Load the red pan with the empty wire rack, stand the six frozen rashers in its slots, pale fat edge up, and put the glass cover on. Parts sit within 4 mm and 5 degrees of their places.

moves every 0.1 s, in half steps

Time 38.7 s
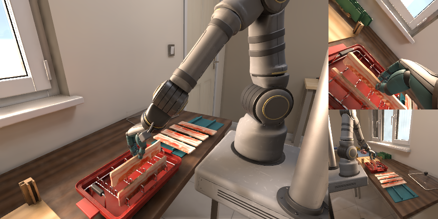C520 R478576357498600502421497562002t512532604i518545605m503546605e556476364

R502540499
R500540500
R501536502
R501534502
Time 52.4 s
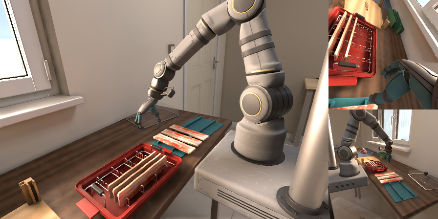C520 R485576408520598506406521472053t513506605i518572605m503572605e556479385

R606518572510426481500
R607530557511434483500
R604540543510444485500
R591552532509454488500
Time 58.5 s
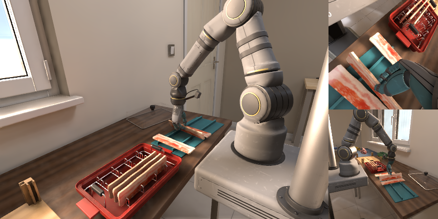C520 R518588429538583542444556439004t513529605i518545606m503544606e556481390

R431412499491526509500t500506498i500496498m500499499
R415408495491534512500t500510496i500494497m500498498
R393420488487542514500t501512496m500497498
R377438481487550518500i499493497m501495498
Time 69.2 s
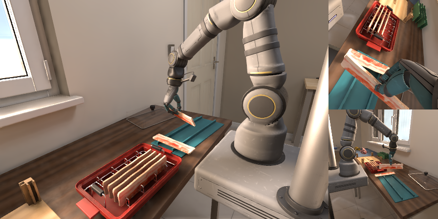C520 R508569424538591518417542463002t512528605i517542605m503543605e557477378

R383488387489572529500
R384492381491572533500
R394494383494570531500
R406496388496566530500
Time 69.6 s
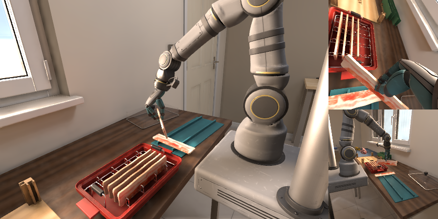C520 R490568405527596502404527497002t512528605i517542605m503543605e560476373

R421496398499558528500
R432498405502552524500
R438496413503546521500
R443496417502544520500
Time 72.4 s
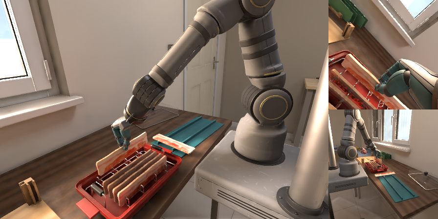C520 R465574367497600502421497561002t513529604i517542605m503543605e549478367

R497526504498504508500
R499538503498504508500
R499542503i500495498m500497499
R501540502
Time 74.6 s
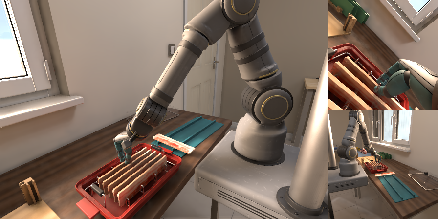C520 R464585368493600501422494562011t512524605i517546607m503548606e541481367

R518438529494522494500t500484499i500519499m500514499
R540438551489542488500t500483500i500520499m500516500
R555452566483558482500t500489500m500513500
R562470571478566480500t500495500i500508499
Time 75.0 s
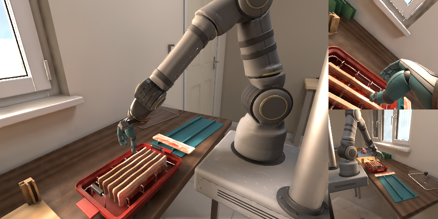C520 R469576374498600497434500575049t512506605i517569606m503567605e549478367

R565488572474570482500t500501500
R565498572472574483500
R565504572470574487500
R563506573469576490500
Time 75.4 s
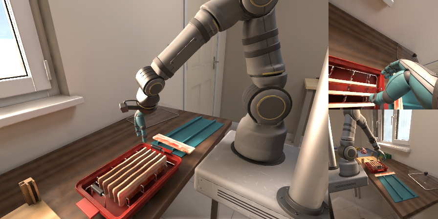C520 R479574384503598483468517593052t512507605i517572605m503571605e552477369

R566508573468574492500
R566508573468574495500
R567508572470574499500
R566508571469574501500
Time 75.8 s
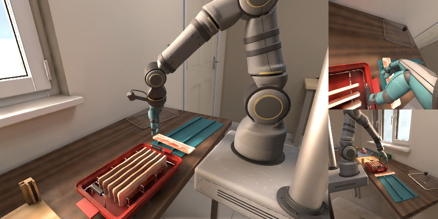C520 R489576395495594466508534594052t512507605i517572605m503571605e554477371

R566512569471572505500
R563518568473568508500
R560528563477560508500
R555540559480554509500
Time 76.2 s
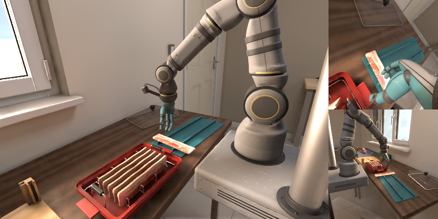C520 R499578405477587457539549578052t512507605i517572605m503571605e556477374

R549550551484544509500
R542556543488534507500
R532548533491524505500
R522536524495516503500
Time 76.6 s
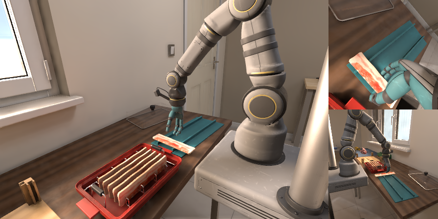C520 R505586412464583456552557564052t512507605i517572605m503571605e554478378

R512522514
hold
R504504503500502500500
hold
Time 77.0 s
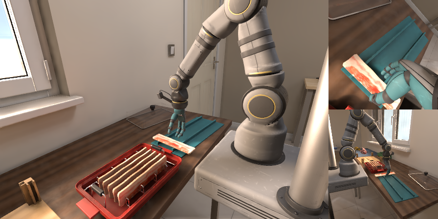C520 R507589414462582457554558561052t512507605i517572605m503571605e553478380

R500500500
hold
R498502501t500503500i500496500m500497500
R501514502t500505500i500494500m500495500
R504530503
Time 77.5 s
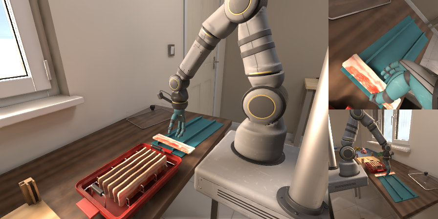C520 R507589414462582457554558561048t513509605i517569605m503569605e552478380

R503542501t500504500i501495500m500495500
R501544502t500504500i501495500m500495500
R497536499t500504500m500495500
R495526496t500504500i500496500m500495500
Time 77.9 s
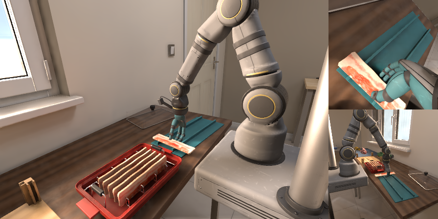C520 R507596414462582457554558561037t513514605i518563605m503563605e548480383

R494516494t500504500i500496500m500495500
R494508494t500504500i500496500m500495500
R496494497t500505500i500496500m500495500
R499482498t500505500i500497500m500495500
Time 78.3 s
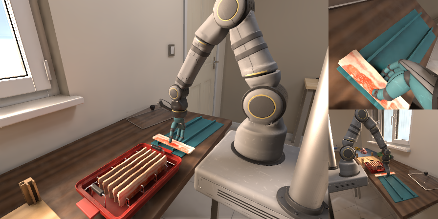C520 R506597413462582457554557561027t513518605i518559605m503557605e547481384

R500474500t500505500i500496500m500495500
R500472500t500505500m500495500
R496474497t500505500i500496501m500495500
R495478496t500505500i500496501m500495500
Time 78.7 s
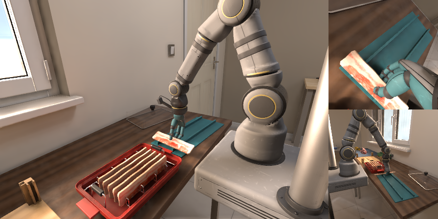C520 R506593413462582457554557561017t513524605i518555605m503552605e550480382

R495482496t500505500i500496500m500495500
R495488496t500505500i500493500m500494500
R496492497t500505500i500493500m500494500
R496494497t500505500m500494500
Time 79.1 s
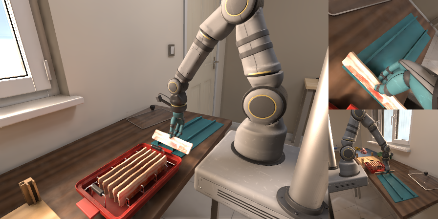C520 R505591412462582457554557561006t513529605i518549606m503546606e551479380

R494484497502496499500t500502499i500493499m500499499
R489470492502492499500t500505498i499497498m501498498
R481442486505484497500t500509497i499495498m501497498
R472416479506476494500t501513496i499495497m501496498
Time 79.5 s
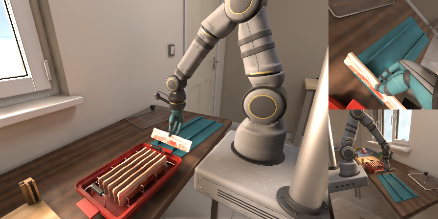C520 R504587411464583457552556564003t513530605i518545605m504545605e553478378

R465404469510468492500t501512496m500496498
R455406461513458491500i500493497m500495498
R447422454518448490500
R440442449522440490500
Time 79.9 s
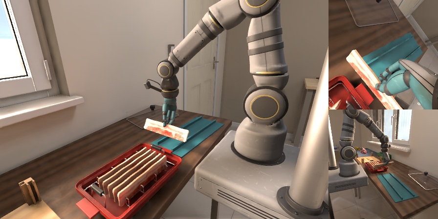C520 R498573405477587456540550577002t513531604i518546605m503545606e558476373

R434464443527432492500
R430478440528426493500
R428488437530420497500
R427492435531418499500
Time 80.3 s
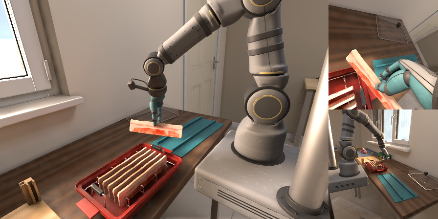C520 R488569396496594465509535593001t513531604i518545605m504545606e556476371

R429494434531418503500
R428494432531420506500
R431494433531420510500
R431496433528420514500
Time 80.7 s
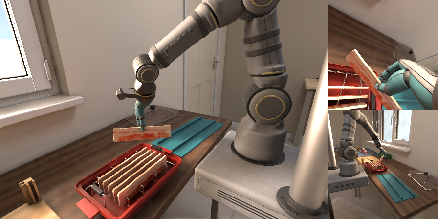C520 R477568386506598483466518592001t513531604i518545605m504545606e553477369

R435502436525424516500
R438510438522432515500
R444520444518442515500
R450528450514452513500
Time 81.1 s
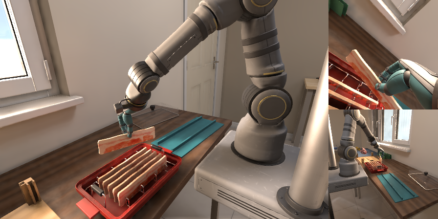C520 R467569377502600498432503574001t513531604i518545605m504545606e550478368

R461528462509464511500
R474524473504476507500
R485514485
R494508494501494502500
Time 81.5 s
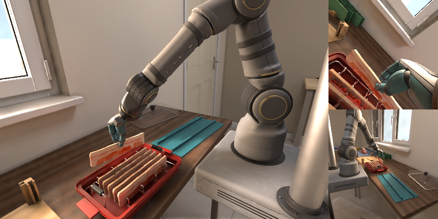C520 R461573371498600502421497561001t513531604i518545605m504545606e546479368

hold
Ri499494498m500495497
hold
hold
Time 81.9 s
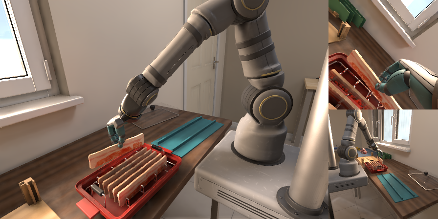C520 R461574371497600502421497561001t513531604i518546605m503544605e546479368

R499512498506492494500
R498526496511486491500
R498538496513486491500
R499542498
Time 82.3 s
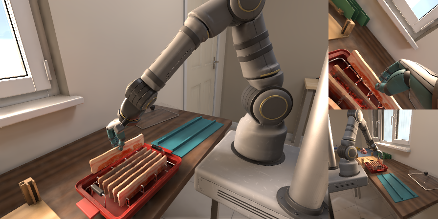C520 R461577370501600507417497556001t513531604i518546605m503544605e543480368

R501540502
R501536502
R501534502
R501534502
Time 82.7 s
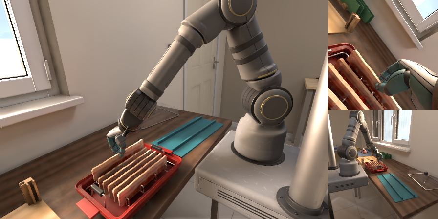C520 R461583370502600508417497555001t513531604i518546605m503544605e539482367

R501532502
R501528502
R501520502
hold
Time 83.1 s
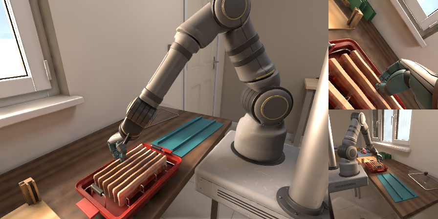C520 R461588370502600508417497555001t513531604i518546605m503545605e536484367

hold
hold
hold
R501498502t500505498i500497499m500497499
Rt500499500i500499500m500499500
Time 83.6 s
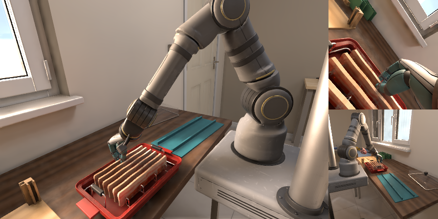C520 R461588370502600508416497555002t513531604i518546605m503545605e535484367

Ri500501500m500501500
R499496503t500499500i500502500m500502500
R499486503t500499500i500503500m500503500
R497474504t500498500i500503500m500503500
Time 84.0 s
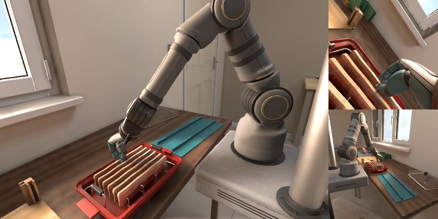C520 R461587370502600508417497555006t513529605i518548605m503547606e536484367

R497458504t500492500i500509500m500510500
R499446510t500487500i500514500m500514500
R503440539497504499500t500483500i500518500m501514500
R510440577497506499500t500486500i500515500m501515500
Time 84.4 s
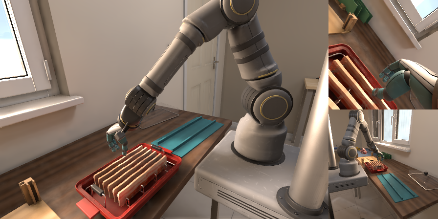C520 R461579373502600508417497556034t513516605i518563606m503561606e540481368

R516454617496510500500
R521468641496510502500
R523484657496510502500
R525492665498510501500
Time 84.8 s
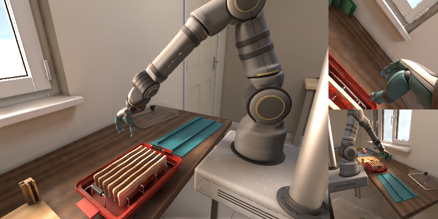C520 R464574395502600506420498560047t513509605i518569605m504569606e547479372

R527498668498510501500
R528498670498510501500
R526498671498510501500
R526498671498510501500
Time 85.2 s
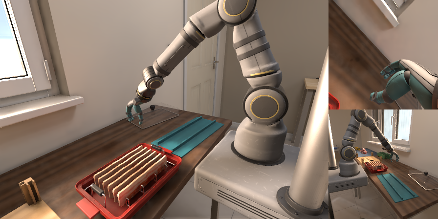C520 R467574421502600504423499564048t513509605i518569605m504569606e546480378

R526498671498510501500
R528500670498510501500
R528500670498510501500
R528500670499510503500
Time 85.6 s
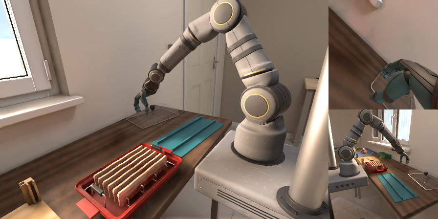C520 R471574447502600502427500569048t513509605i518569605m504569606e546484391

R528498670499510503500
R527498668499510503500
R527500665498510501500
R526504659496510502500
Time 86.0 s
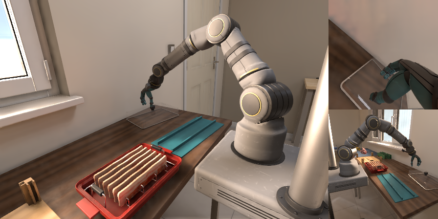C520 R475574473501600501431500572048t513509605i518569605m504569606e548493407

R525512644496510502500e508584585
R520520624499510503500e503584571
R516520594e499570551
R511518565501506502500
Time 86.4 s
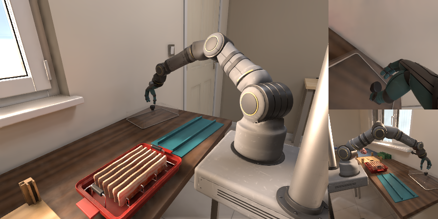C520 R478577492500600500434500576048t513509605i518569605m504569606e549506419

R506512536
hold
hold
hold
hold
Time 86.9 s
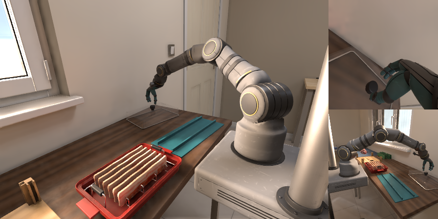C520 R479578495500600500435500576048t513509605i518569605m504569606e548509421

hold
hold
R499498498
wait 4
R499522498t500506500i499495500m500495500
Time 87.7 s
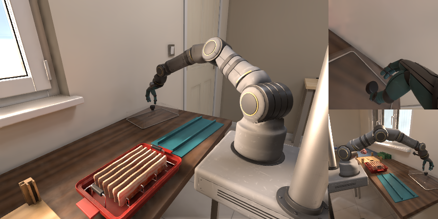C520 R479578495500600500435500576048t513509605i518569605m504569606e548509421

R501542497
R501556497t500506500m500495500
R500552500t500505500i500495500m500494500
R500538500t500504500i500495500m500494500
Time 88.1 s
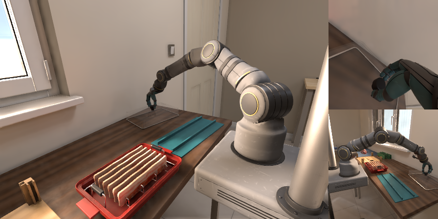C520 R478586495500600500435500576035t513516605i517563606m504563606e547512422

R500526500t500504500i500495500m500494500
Rt500504500i500494500m500494500
Rt500505500i500494500m500494500
Rt500505500i500494500m500494500
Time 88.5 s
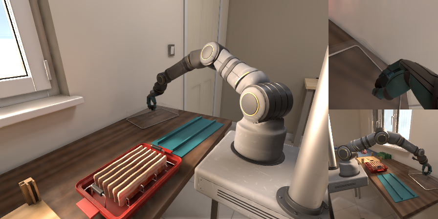C520 R479589495500600500435500576024t513520605i517557606m504556606e547513422

R501502502t499500500i500494500m500494500
Rt500502499i500498499m500499499
R501502502t500508498i500495498m500498498
R500502500t501516496i500493497m500497498
Rt501518495i500490497m500495498
